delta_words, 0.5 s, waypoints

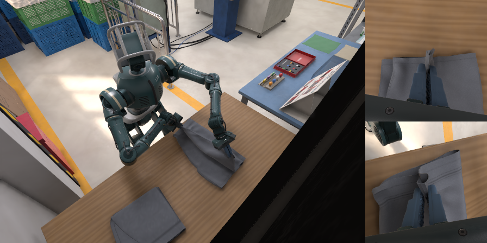R -65 1074 873, 35 86 37, 60 -51 62, 9. L 210 999 602, 39 82 -41, -83 13 -54, 4. Base. Camera 1945, -4 76 65, 100 5 0

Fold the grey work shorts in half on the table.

R right 11 up 21 away 12 tipnear 2 tipleft 2 close 1 L right 35 up 50 away 40 tipaway 2 ccw 4 tipleft 3 close 2 B500500500
